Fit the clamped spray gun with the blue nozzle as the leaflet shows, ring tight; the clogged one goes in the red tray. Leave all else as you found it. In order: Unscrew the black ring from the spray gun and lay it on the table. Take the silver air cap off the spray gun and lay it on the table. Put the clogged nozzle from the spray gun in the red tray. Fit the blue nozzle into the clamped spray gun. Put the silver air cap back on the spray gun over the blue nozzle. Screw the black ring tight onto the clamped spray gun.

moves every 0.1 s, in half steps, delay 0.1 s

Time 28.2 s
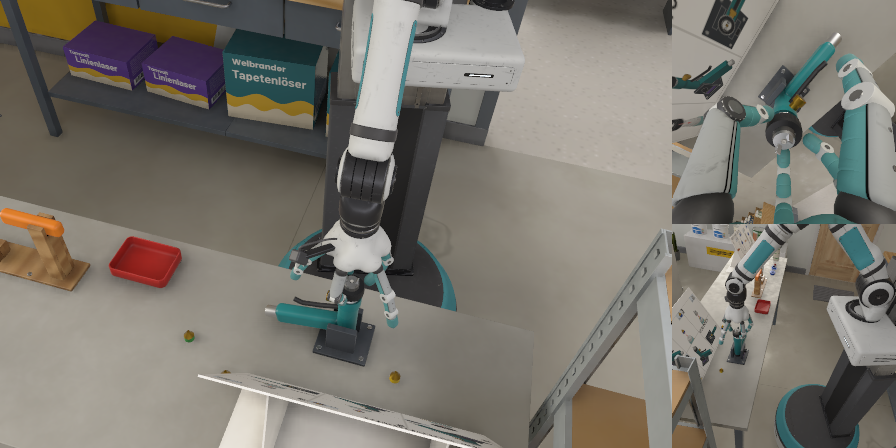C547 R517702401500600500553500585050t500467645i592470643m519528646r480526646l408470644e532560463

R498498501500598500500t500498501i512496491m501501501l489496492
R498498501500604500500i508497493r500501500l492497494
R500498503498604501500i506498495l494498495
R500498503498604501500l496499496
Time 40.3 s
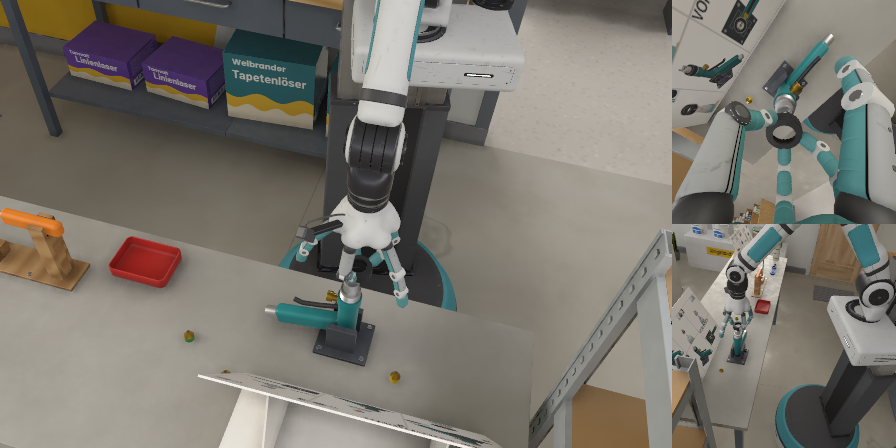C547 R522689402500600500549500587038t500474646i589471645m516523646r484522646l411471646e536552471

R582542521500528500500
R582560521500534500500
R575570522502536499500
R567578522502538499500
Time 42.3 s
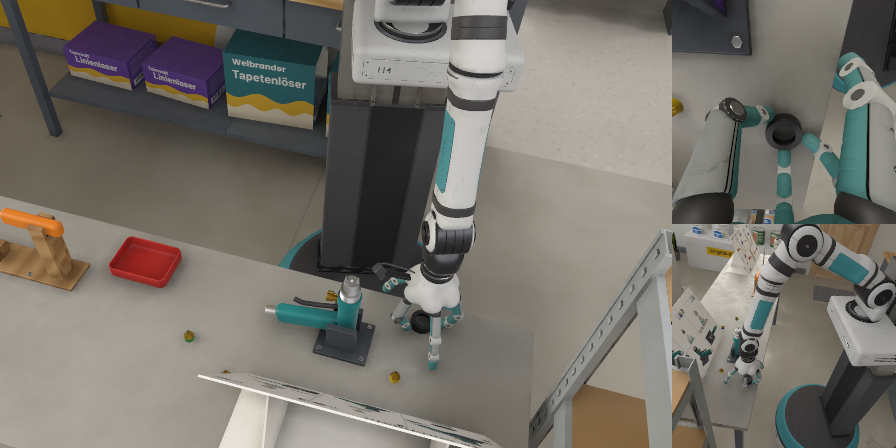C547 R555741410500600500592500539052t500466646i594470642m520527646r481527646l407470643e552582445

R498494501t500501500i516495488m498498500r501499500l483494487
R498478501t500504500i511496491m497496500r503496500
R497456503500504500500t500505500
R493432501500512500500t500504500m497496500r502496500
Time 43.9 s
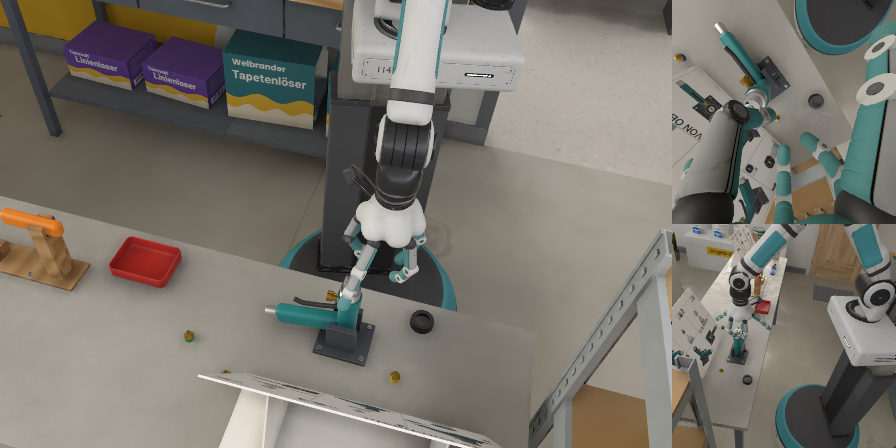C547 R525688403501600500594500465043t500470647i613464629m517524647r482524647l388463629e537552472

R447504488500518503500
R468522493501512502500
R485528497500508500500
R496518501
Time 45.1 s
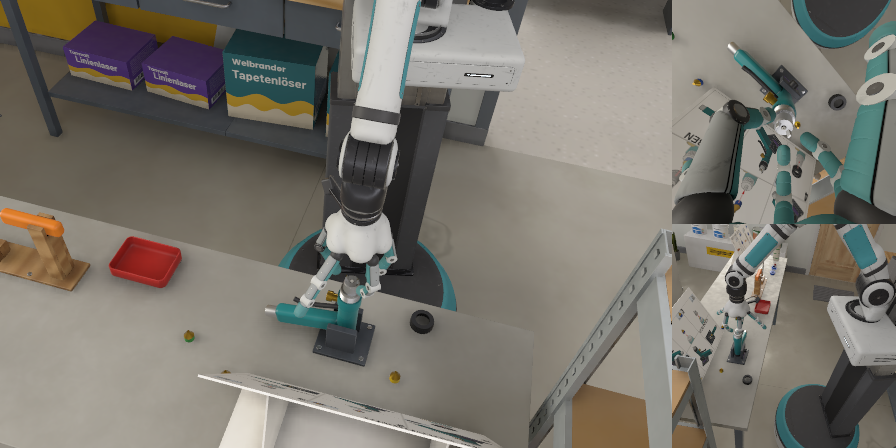C547 R518697401500600500589500455043t500470647i613464629m517524647r482524647l387463629e532557466

R500522503t500505500m497496500r503496500
R500512503t500505500r504496500
R500506503t500505500m497496500r503495500
Rt500505500m497496500r503495500
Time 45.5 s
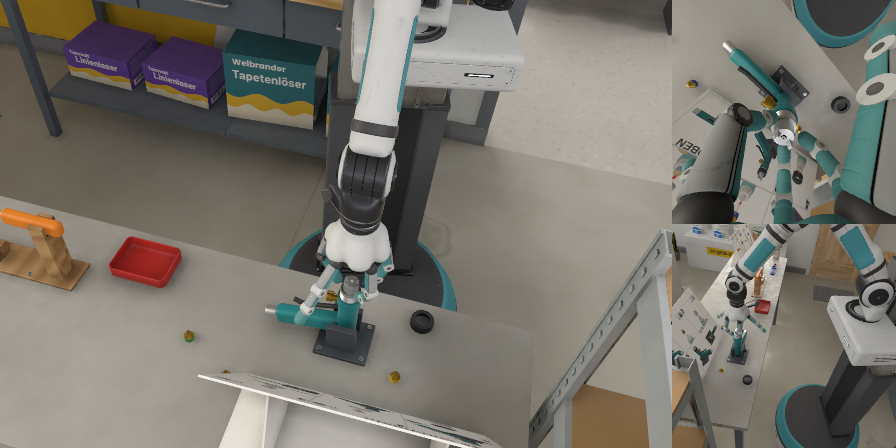C547 R518701401500600500589500455033t500476647i613464629m515520647r486520647l387463629e532559464

Rt500505500m497496500r503495500
Rt500505500m497496500r504495500
Rt500505500m497496500r504495500
R498494501t500501500m497496500r501499499
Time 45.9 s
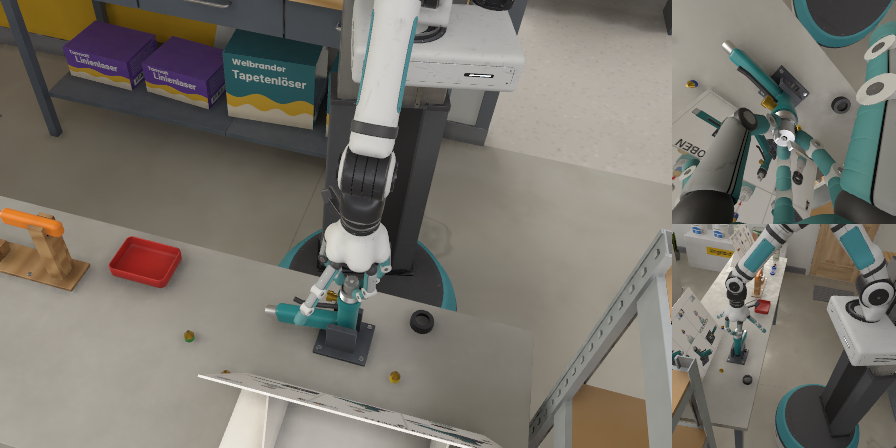C547 R518701401500600500589500455023t500481647i613464629m512516647r489516648l387463629e532559464

R500478503t500503499m499498499r502497498
R500462503t500507496i497501503m497496497r505494496l503501502
R504454502500504500500t500511494i494502505m495494495r506491495l506502505
R510456499500508500500t500509495i494502505m496495496r505493496l506502505
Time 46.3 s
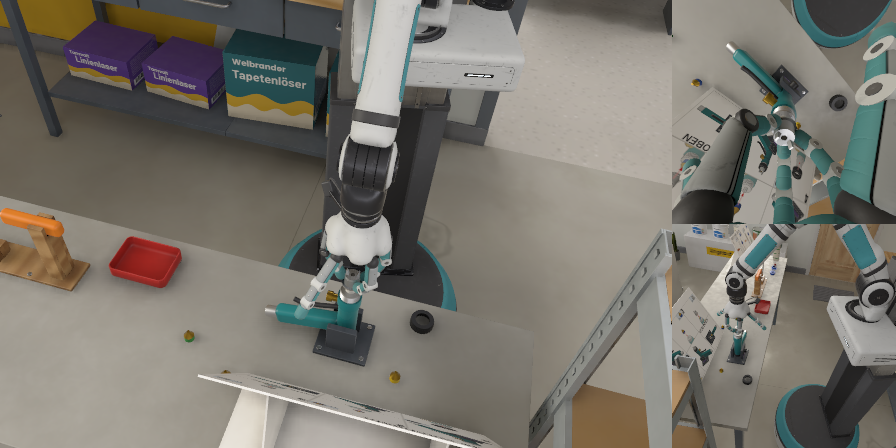C547 R518694401500600500589500454021t500482647i611464631m511515647r490515647l390464631e533556468

R526474493500512500500i494502505l506502505
R543498489500516500500i494502505m496495497l506502505
R556520486500524500500i494502505l506502505
R566534485499530498500i494502504r505492496l506502504
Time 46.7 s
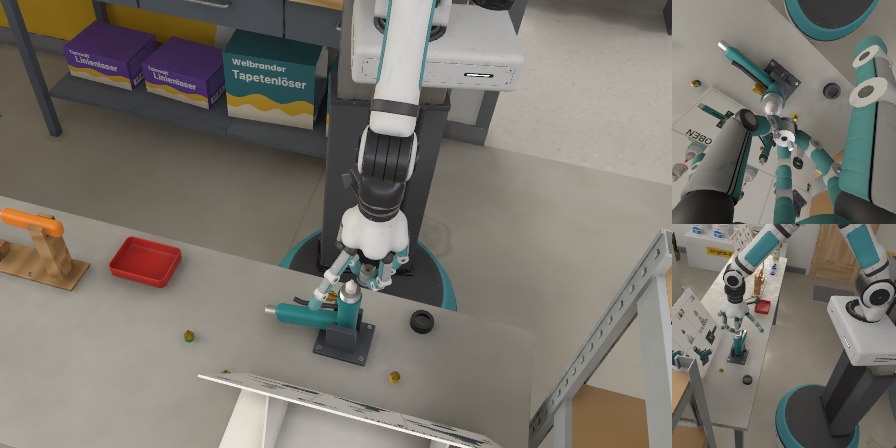C547 R525692399499600500584501445021t500482646i604466636m511515646r490515647l396466636e536555468

R566542485499534498500t500509495i494502504m495494496r505491495l506502504
R560546487500536500500t500510495i493502504m494493496r506490495l507502504
R556546488500536500500t500511494i493502504r506490494l507502504
R553546488499536498500i493502504l507502504
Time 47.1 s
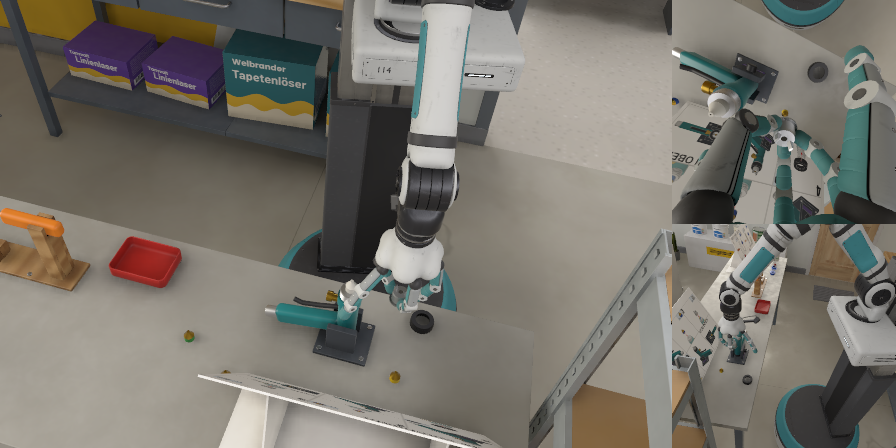C547 R541703395499600501564501423020t500482646i595469642m511515646r490514647l405469642e543562460

R550546488499536498500i494502503l506502503
R550546488499534498500
R550548488499534498500
R550550488499536498500
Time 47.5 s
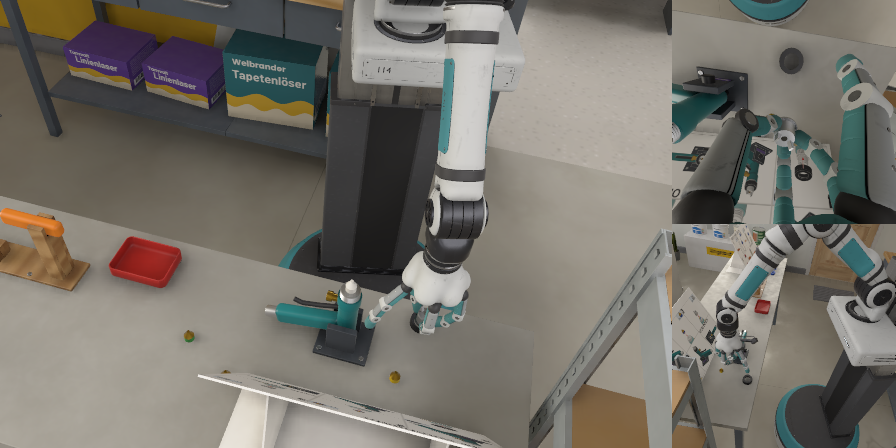C547 R552714391500600500541500409020t500482646i590471645m511515646r490514647l410471645e549570453

R552554489500536500500
R553556488500534500500
R552560487499532498500
R549560489499530498500
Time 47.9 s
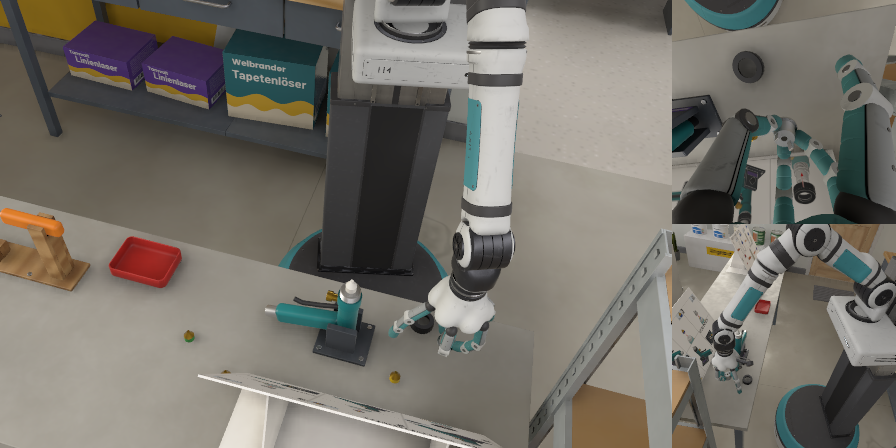C547 R564727388500600501516501401020t500482646i590471645m511515646r490514647l410471645e556581447

R536552493499524498500
R520540496499514498500
R510534499499506498500t500509495m495494496r505491495
R501532502t500506497m497497498r503494497
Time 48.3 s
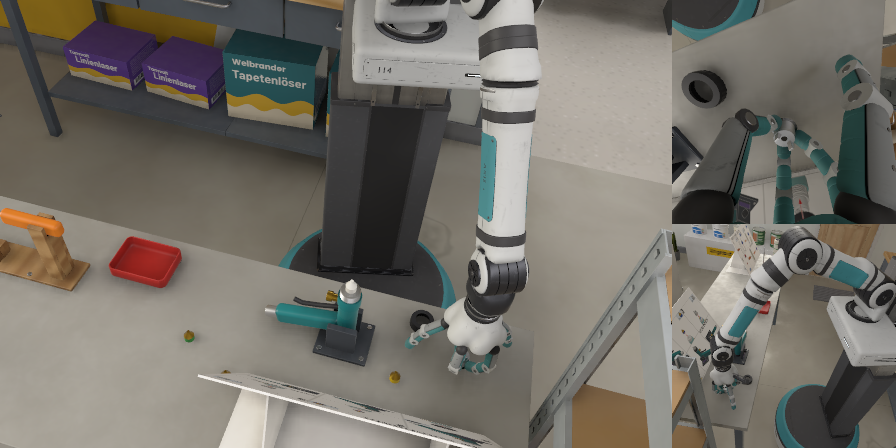C547 R570737387500600500503500400020t500482646i590471645m511515646r490514647l410471645e560589443

R497524503t500502499m499499499r501498499
R497514503t500500499m500501500r500501500
R498504501t500499500
Rm500501500r500501500
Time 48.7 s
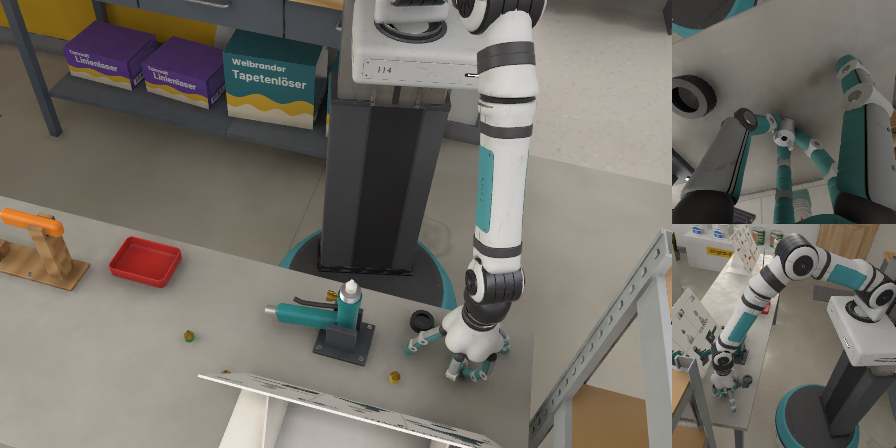C547 R570741387500600500503500400024t500480647i590471645m512516646r489516647l410471645e560592442

Rt500499500m501501500r500501500
Rt500497500m502502500r498502500
Rt500493500i508497496m504505500r495506499l492498496
Rt500491500i513496492m506508500r494508499l487496492
Ri513496492m504506500l487496492
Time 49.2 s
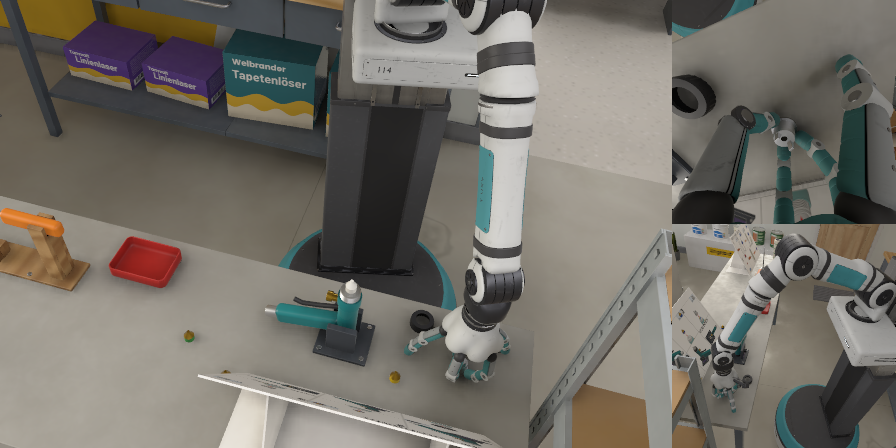C547 R570741387500600500504500400032t500475647i594470643m514519646r486519647l407470643e560592442

R498488501t500502500i513496491m499499500r501499500l487496491
R498470501i510497493r502497500l490497493
R494448502500502500500i508497493l492497493
R487430506500508500500l495498495
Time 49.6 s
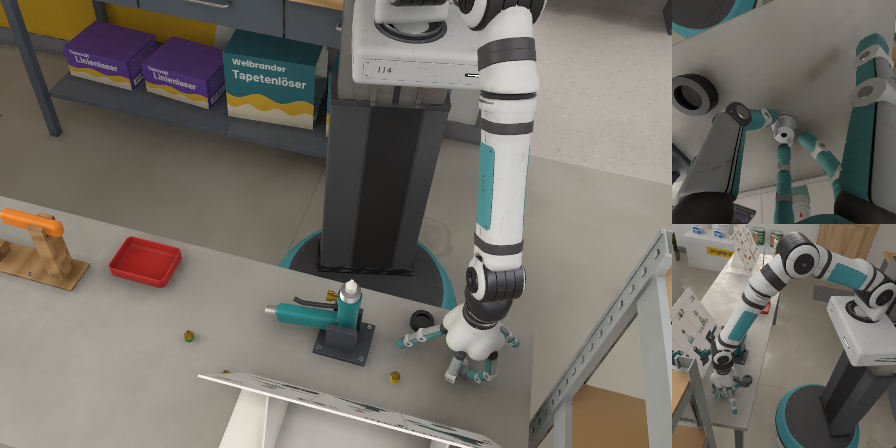C547 R570737387500600500503500400035t500475647i609465632m515521646r485521647l391465633e559588444

R473418508500514500500i502499498
R455414512500520500500i502499498
R441416517500526500500
R430420521501530502500i503499497
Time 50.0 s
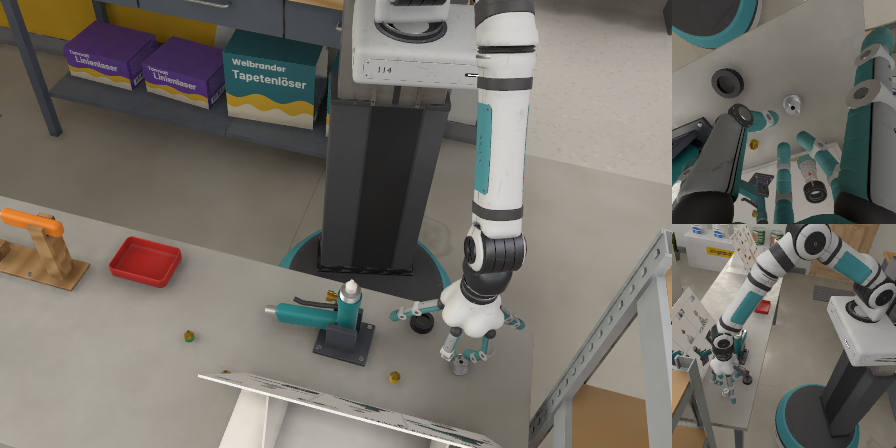C547 R563719389500600499491499400033t500475647i610464632m514520646r485520646l388464629e554573451

R425424520501532502500
R422428523500532500500
R419432523500532500500i503499497
R416436522501532502500
